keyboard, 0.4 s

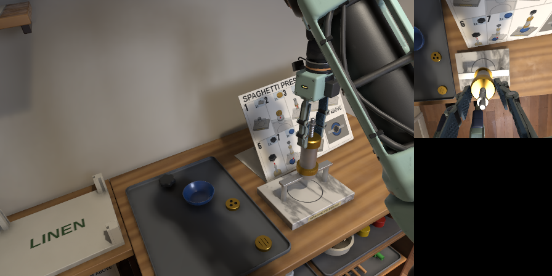R 234 449 654, -1 100 -1, 81 1 59, 53. Base. Camera 679, -5 55 83, 100 10 0

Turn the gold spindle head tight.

> s1 e1 z17
